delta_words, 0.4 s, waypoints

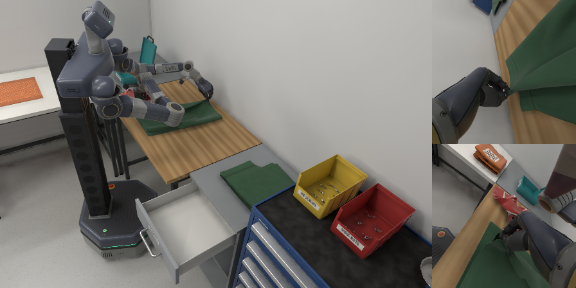R -386 948 1499, 0 100 -1, -51 1 86, 0, tips 10 54 118, 18 54 124, 1 62 127, -13 52 122, -27 54 109. L 16 980 1666, 27 93 26, -71 0 71, 0, tips 15 -48 122, 23 -58 127, 5 -51 123, -12 -49 122, -28 -50 109. Base. Camera 1857, 5 63 77, 100 -8 0

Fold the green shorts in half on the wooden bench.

R left 18 down 32 away 27 tipaway 0t510523486i502483492m503485493r500501500l500500500 L left 11 down 20 away 17 tipaway 1 cw 1t501489495i498515494m500501499r500500500l500500500 B500500500
